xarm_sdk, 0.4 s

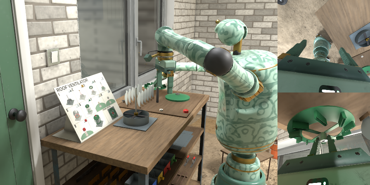R 550 -688 81, 58 -34 -74, 49 87 -1, 24. L 422 260 314, 0 0 -100, 43 -90 0, 110. Base. Camera 358 1395 621, 15 -95 -28, -99 -15 0
right.set_servo_cartesian([549.6, -687.8, 81.0, -179.0, 42.4, 151.3])
right.set_gripper_position(184)
left.set_servo_cartesian([422.1, 259.6, 314.3, -180.0, 0.0, 25.2])
left.set_gripper_position(850)
base.move(0.0, 0.0, 0.0)

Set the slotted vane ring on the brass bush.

right.set_servo_cartesian([543.0, -625.9, 170.4, -179.4, 42.7, 161.4])
right.set_gripper_position(0)
left.set_servo_cartesian([421.7, 259.9, 314.3, -180.0, 0.0, 25.2])
